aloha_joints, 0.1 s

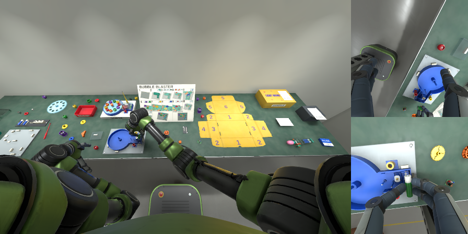R joints -46 32 71 26 -77 136, 476 255 828, -1 -6 -100, 1 -100 6, 9, tips 0 -15 145, 12 12 147, -12 12 147. L joints 58 -6 138 24 -98 153, 298 482 913, 1 0 -100, 94 34 1, 126, tips 0 75 145, 12 -74 147, -12 -74 147. Torso joints 569. Base. Head 0 54. Camera 105 3 1565, 58 0 -81, 0 -100 0
[1.010, -0.104, 2.414, 0.417, -1.704, 2.665, 1.00, 0.000, 0.075, 0.145, 0.012, -0.074, 0.147, -0.012, -0.074, 0.147, -0.809, 0.565, 1.236, 0.451, -1.338, 2.367, 0.07, 0.000, -0.015, 0.145, 0.012, 0.012, 0.147, -0.012, 0.012, 0.147, 0.569, 0.000, 0.000, 0.000, 0.000, 0.950]

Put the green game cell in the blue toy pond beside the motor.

[1.010, -0.105, 2.415, 0.417, -1.704, 2.666, 1.00, 0.000, 0.075, 0.145, 0.012, -0.074, 0.147, -0.012, -0.074, 0.147, -0.820, 0.573, 1.221, 0.449, -1.323, 2.372, 0.00, 0.000, -0.011, 0.143, 0.012, 0.008, 0.145, -0.012, 0.008, 0.145, 0.569, 0.000, 0.000, 0.000, -0.001, 0.949]
